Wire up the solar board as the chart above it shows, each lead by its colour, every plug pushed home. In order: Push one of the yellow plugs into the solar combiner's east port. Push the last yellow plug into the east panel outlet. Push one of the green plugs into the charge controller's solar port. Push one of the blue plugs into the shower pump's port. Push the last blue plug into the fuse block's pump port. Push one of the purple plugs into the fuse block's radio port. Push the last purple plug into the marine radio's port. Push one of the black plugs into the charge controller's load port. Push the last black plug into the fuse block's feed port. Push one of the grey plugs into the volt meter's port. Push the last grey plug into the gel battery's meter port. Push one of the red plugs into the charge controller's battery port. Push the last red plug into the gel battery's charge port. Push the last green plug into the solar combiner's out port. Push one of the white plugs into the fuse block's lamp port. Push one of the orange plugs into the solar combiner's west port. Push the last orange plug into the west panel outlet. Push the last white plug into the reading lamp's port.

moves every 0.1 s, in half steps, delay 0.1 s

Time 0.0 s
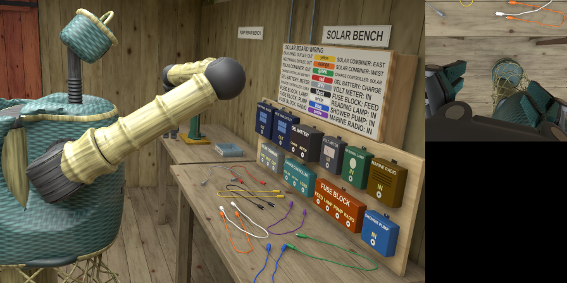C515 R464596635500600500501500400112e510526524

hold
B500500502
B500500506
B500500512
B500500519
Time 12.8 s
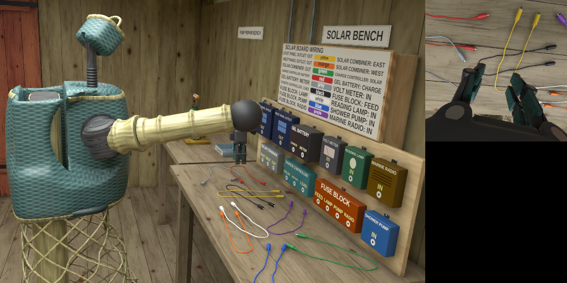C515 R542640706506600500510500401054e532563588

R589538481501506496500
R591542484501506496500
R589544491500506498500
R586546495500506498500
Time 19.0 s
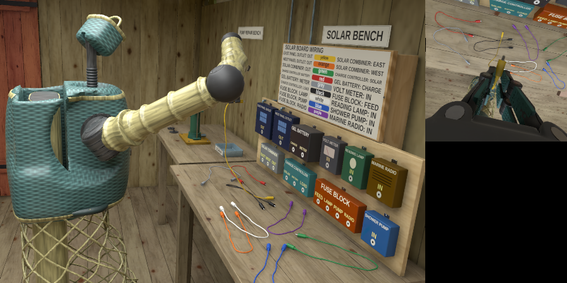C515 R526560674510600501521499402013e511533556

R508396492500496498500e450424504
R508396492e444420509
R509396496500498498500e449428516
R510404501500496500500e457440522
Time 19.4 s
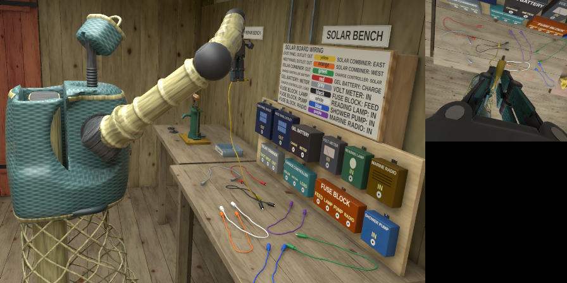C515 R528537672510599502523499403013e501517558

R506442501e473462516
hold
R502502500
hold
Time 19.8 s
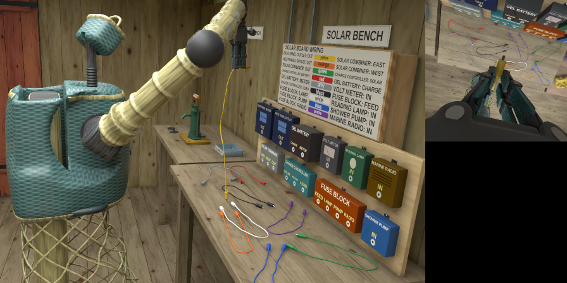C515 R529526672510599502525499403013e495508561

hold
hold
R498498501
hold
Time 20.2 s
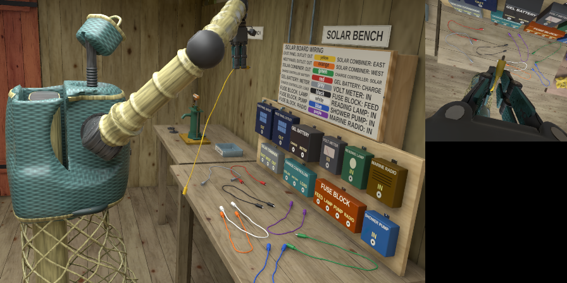C515 R529526672510599502525499403013e495509561

R498500501
R498500501
hold
hold
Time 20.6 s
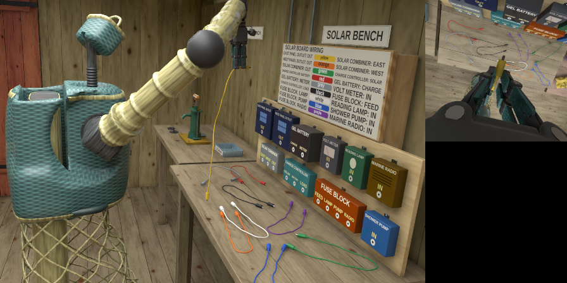C515 R529526672510599502525499403013e495508561

hold
hold
R510470525500498500500
R522448553
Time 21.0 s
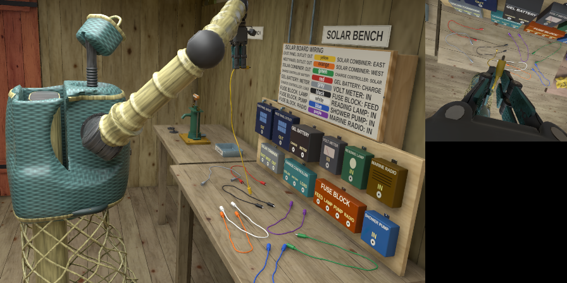C515 R529526673510599502525500403013e495508561

R524482576498496500500
R522534586499496498500
R521564582500496498500
R519572573
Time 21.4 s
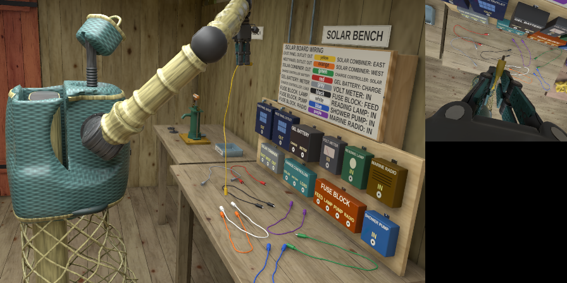C515 R534525689510599501528499404013e498505576

R513576571502498499500
R511578573
R511578571500498500500
R511582569
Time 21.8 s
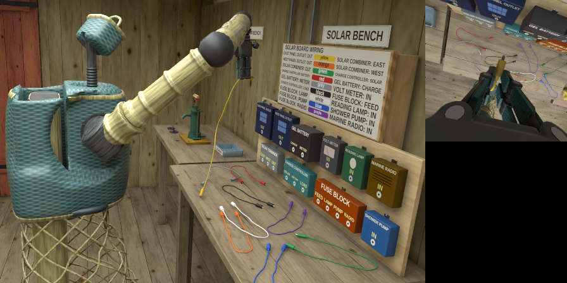C515 R538544707510599502530499404013e505510590

R511584565
R507584564
R503584561
R504586559
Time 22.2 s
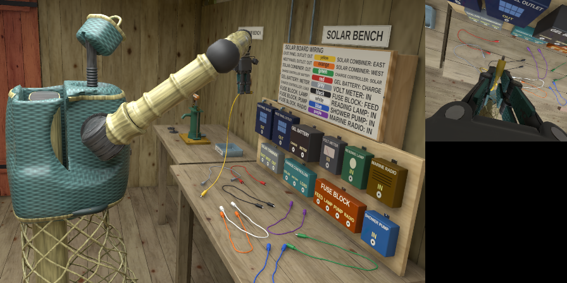C515 R540561719510600502530499405013e509515599

R502590556
R501590554
R497590551e513528545
R496590550
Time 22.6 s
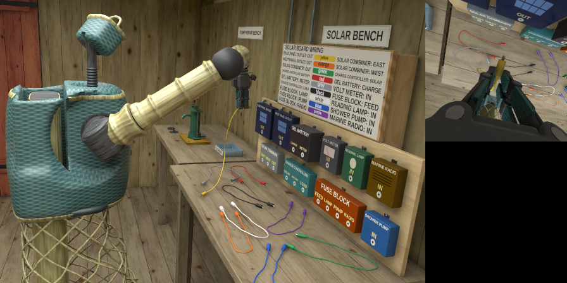C515 R540583733510599502530499405013e515523613

R494592548
R495594546
R494594542
R492594541
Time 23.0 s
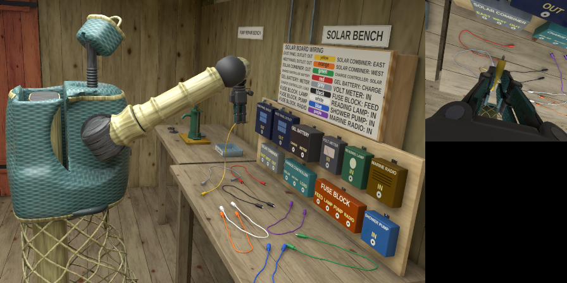C515 R539604743510599502530499405013e518532623

R491594543
R491594543
R496594542
R501592544502500499500e507544553
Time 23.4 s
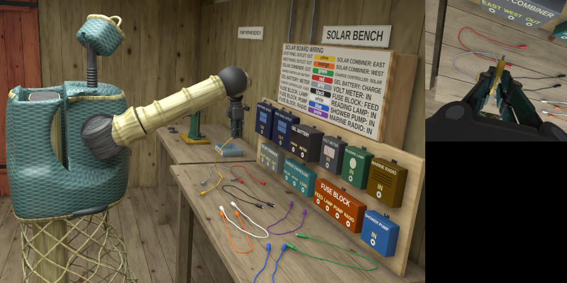C515 R537626752510600502530499405013e521542634

R509590546e505546553
R517590546
R530588545
R543580544
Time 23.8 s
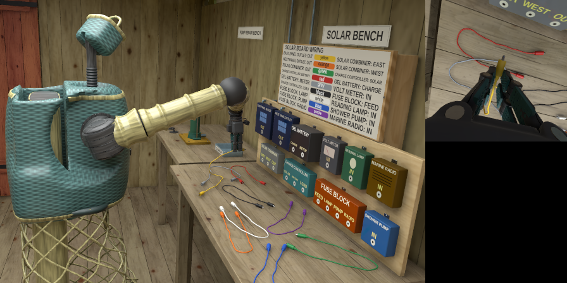C515 R540643761510599502530499405013e522550643

R556566541
R563550537
R557532527
R545518518
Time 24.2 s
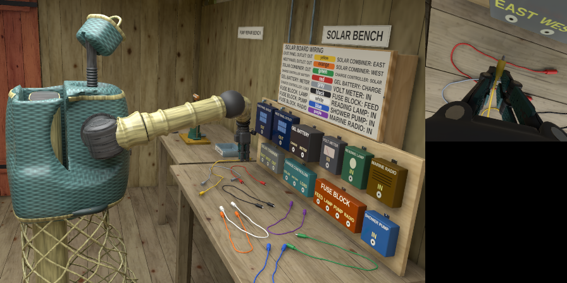C515 R553658771510600502530499405013e522567656

R527504507
hold
hold
hold
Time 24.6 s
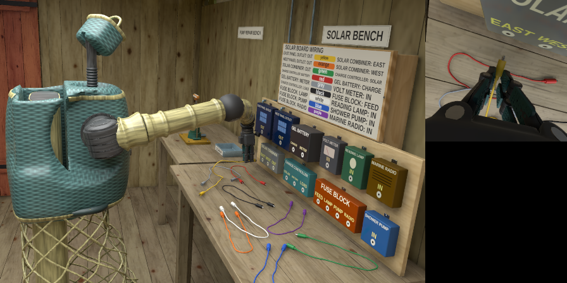C515 R556659772511599503530500405013e522569657

R500500500
hold
R500500500
R502498499
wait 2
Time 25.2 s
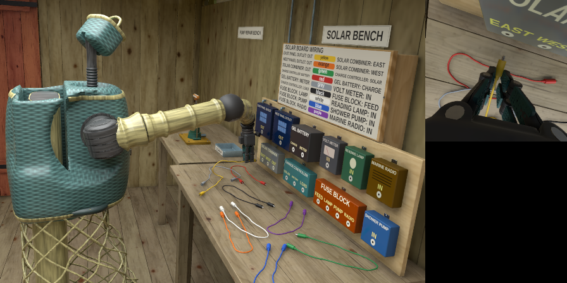C515 R557659771510599503530500405013e522569657

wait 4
R519500513
R537500524
R532502519
R520500509
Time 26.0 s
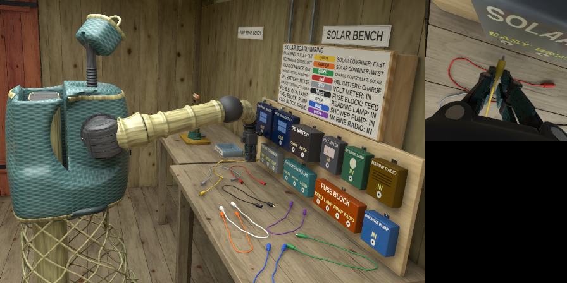C515 R561659774510599503530500405013e521572661

R512498503
R510498502
R512500503
R513500505
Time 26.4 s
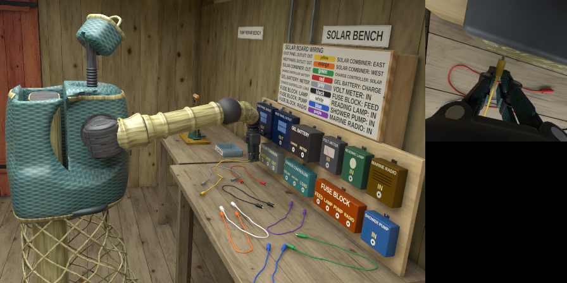C515 R565659775510599503530500405013e520574663

R515500506
R515500506
R511500505
hold
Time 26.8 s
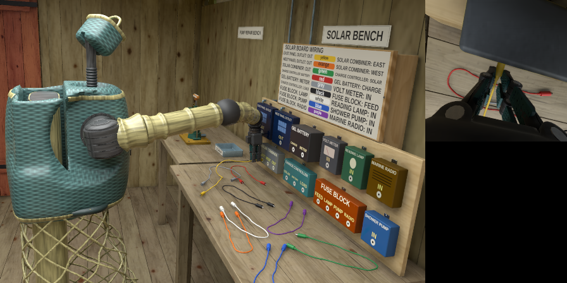C515 R567659776510599502530499405013e519576665

hold
R511500505
R513500505
R517500506
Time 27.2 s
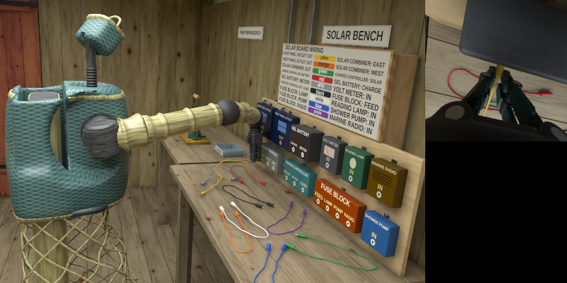C515 R567659776509600502530499404013e519577666

R519500507
hold
hold
R517502506
R513502505
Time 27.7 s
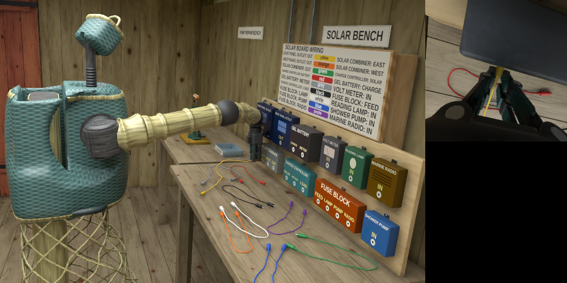C515 R567659776509600501530499404013e519577666

R509502504
R507500504
hold
R507500504
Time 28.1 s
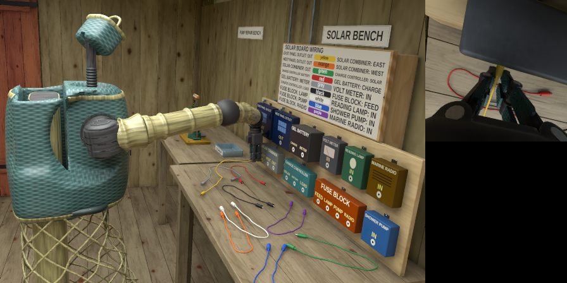C515 R567659776509600502530499404013e519576665

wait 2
R509500504
R511500505
R513500505
hold
R509500504
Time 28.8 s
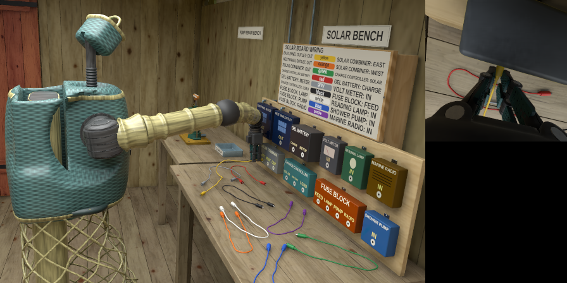C515 R567659776509600502530499404013e519577666

R504500501
R500500500
R498500500
hold
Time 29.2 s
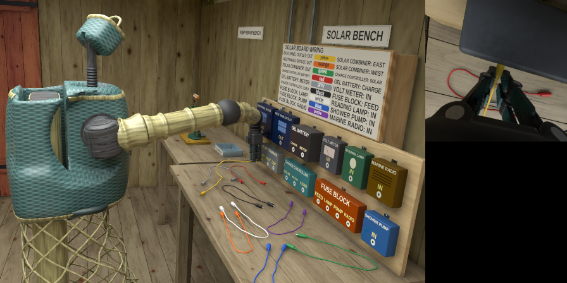C515 R567659776510599503530500405013e520575664

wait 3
R498498501
hold
hold
R498498500500500500540
hold
R498498500
